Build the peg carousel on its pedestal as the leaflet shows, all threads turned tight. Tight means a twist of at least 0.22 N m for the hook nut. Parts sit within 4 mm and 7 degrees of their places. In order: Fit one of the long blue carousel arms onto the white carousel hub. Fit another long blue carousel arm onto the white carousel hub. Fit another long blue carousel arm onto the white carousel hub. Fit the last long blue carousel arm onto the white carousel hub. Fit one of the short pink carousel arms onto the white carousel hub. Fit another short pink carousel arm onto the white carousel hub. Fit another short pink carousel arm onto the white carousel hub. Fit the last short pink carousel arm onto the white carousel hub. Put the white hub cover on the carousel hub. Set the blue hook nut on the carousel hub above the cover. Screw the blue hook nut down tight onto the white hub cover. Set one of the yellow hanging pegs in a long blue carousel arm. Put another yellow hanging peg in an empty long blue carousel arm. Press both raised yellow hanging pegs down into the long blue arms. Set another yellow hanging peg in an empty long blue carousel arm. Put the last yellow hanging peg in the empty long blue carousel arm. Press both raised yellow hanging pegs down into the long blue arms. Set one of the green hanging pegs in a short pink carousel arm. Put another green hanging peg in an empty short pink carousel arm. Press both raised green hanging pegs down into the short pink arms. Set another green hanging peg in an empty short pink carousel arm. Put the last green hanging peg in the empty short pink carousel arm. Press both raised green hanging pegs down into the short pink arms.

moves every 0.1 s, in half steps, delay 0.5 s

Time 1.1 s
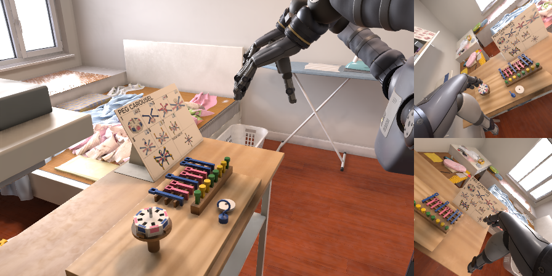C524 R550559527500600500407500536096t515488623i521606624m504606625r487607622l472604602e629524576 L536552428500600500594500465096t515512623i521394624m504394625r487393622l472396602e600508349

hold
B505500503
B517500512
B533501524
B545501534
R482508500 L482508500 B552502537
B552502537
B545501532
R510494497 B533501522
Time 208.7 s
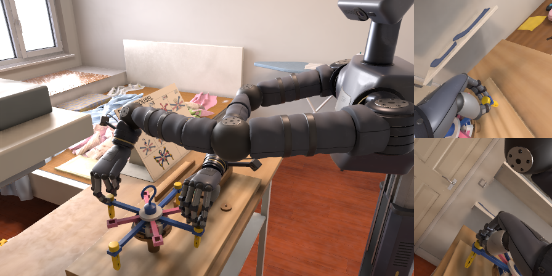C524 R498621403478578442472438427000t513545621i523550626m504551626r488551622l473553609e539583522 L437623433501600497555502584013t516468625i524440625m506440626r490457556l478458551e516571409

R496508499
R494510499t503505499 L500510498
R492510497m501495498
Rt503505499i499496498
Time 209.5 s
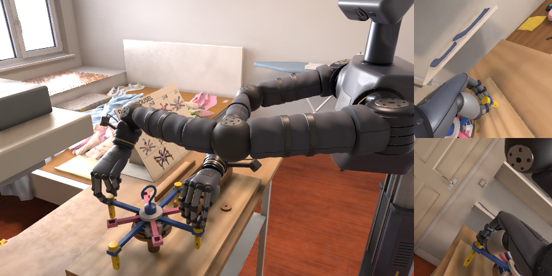C524 R498621403478578442472438427000t512547621i522548625m503552626r488551622l473553609e539583522 L437623434501600497555502584013t516468625i524440625m506440626r490457556l478458551e516572409

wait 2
R496506499 L498506496t500493498i499503499m500504499
R496502499t504502500i500496498m500495497 L498502496t501500500i500501500m500501500
R496500499t503496501i501500500m500497498 L500500498t500501500i500498500m500499500
R496498500 L500498498t500502500i500497500m500497500e500492498
R499484504t502497501m500498499 L500484500t500503500i500496500m500496500e500484498
R500466514502504498500i500501500 L500470500t499507499i500492500m500491499r500501502l500501501
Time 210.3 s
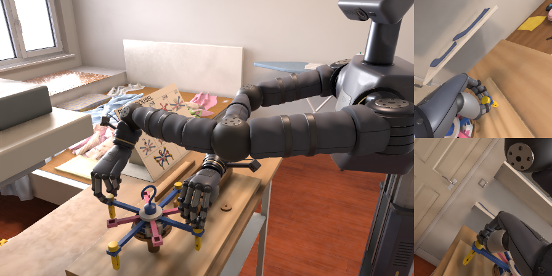C524 R498621402478578442472438427000t512548621i521549625m504553627r488551622l473553609e539583522 L437623434501600497555502584013t516468625i524440625m506440626r490457556l478458551e516572409

R501452538503510494500t502498500 L500476500r500503503l501503503
R503448568504516487500i501502501 L500490500t499504500r500502506l501502505
R504446596508524483500 Lt500501500r500501504
R504444614510530481500t501498500 L502496504500504500500m501500500l500500502
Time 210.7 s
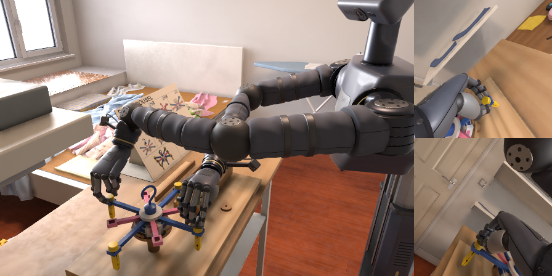C524 R497620402478579442471438427000t512545622i522548625m503552626r488551622l473553609e539581522 L436622433502600497555501584019t516471625i524437625m506438626r490457556l478458551e516570408

R505446622511532478500 L515480506500518500500r500500502l500500502
R505450622511532478500m501498499 L530464510500534500500
R505452620512534480500t501499501 L542466515502550500500r500500502
R505454622512534482500e544434577 L551476518502560498500r500500502l500500502
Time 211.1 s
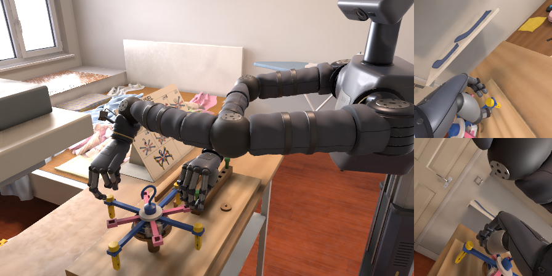C524 R497610413478582447460443428000t512544621i522549625m503552626r488551622l473553609e539573535 L436618433502600497555501584032t515477624i524430625m506429625r490459560l479461555e516568408

R504458627512536482500e549434572 L553486520502564498500e516492415
R502460629514536484500e555440566 L553492522504566498500r500500502e523494427
R504462627514536484500i500499500e558446563 L553498522502566498500l501500501e522500431
R504464627512538486500e559456555 L553500522502566498500e523504439
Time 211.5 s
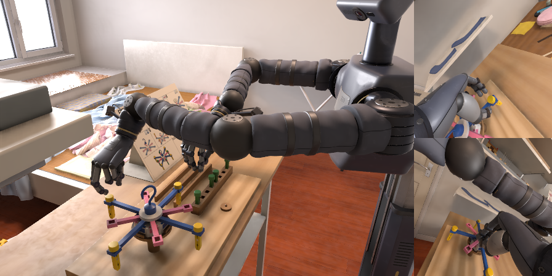C524 R498599441479589459436456437000t513543621i523550626m504551626r488551622l473553609e545561556 L441614435501600497569502572032t515477624i524430625m507430625r490459563l478461557e517566396

R502466627513540488500e559466551 L553502522502564498500e521504445
R502470629515540488500e558470545 L553504522502564498500e524506451
R502474631515538490500t500500501e560472541 L551504522504566498500e522506453
R502480629515538492500 L551506520504566500500
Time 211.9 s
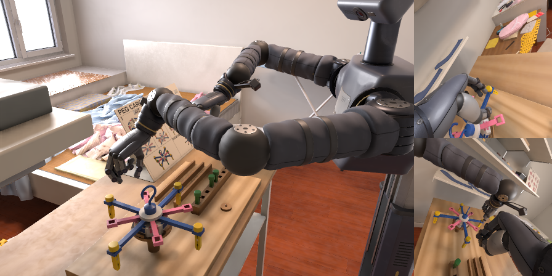C524 R498590469481594473416470454000t513543622i523550626m504551626r488551622l473553609e557548571 L452611440501600497595500531032t515477624i524430625m507430625r490459565l478461559e521565379

R502492609513534494500i499499499 L551508520502564500500
R501502585510526497500i499499500 L553512520502564498500
R499514555508518497500 L551514522502564498500
R498520531506510497500m500498499 L551514520502564500500
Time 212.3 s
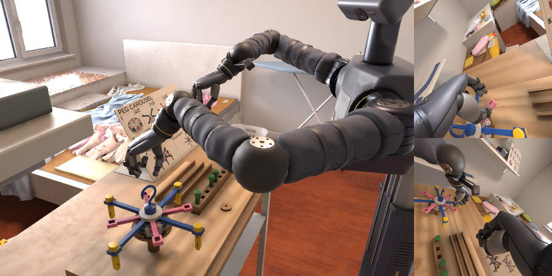C524 R499583498483598487404481479000t513543622i523550626m504551626r488551622l473553609e570541582 L464611445501600498598499481032t515477624i524430625m507430625r490459566l479461559e527566368

R500514512 L551518520502566500500
L551520520502566500500e503510496
L553526520500566500500
Ri499498499 L551530520500564500500
